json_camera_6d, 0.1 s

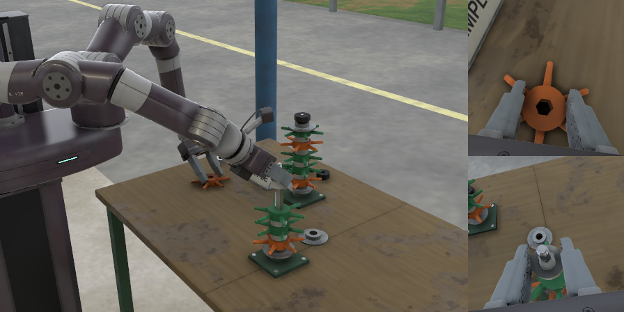R 97 41 1179, 66 42 62, 52 33 -79, 34. L -66 57 1621, 47 87 -16, -75 29 -60, 47. Base. Camera 731, -2 -91 -40
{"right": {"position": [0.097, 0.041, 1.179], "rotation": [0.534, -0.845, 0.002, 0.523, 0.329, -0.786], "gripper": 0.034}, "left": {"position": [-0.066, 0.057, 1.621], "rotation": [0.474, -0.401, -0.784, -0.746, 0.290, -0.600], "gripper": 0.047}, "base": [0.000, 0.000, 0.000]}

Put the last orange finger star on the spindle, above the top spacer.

{"right": {"position": [0.097, 0.075, 1.193], "rotation": [0.535, -0.845, 0.002, 0.523, 0.329, -0.787], "gripper": 0.025}, "left": {"position": [-0.066, 0.057, 1.621], "rotation": [0.473, -0.401, -0.784, -0.746, 0.290, -0.599], "gripper": 0.037}, "base": [0.000, 0.000, 0.000]}
